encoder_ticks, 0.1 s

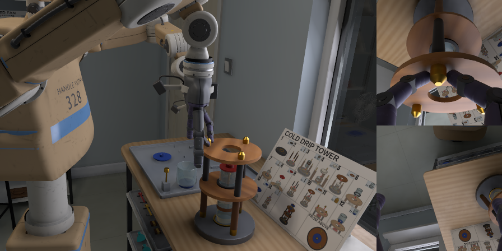R joints 125 22 -103 104 -83 31 80, 365 -184 410, 0 0 -100, 0 100 0, 126, tips 0 -74 146, 0 74 147. L joints 103 29 -104 108 -62 -10 50, 456 140 293, 36 -23 -91, 48 88 -3, 17, tips 0 16 145, 0 -17 146. Torso joints 663. Base. Camera 274 -857 687, 11 94 -33, 99 -10 5
3471,2301,878,3229,1099,2405,2955,126,0,-74,146,0,74,147,3219,2375,862,3282,1345,1930,2619,17,0,16,145,0,-17,146,663,0,0,2048

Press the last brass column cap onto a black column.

3471,2301,879,3229,1099,2405,2955,126,0,-74,146,0,74,147,3219,2374,863,3281,1344,1930,2620,20,0,17,145,0,-18,146,663,0,0,2048
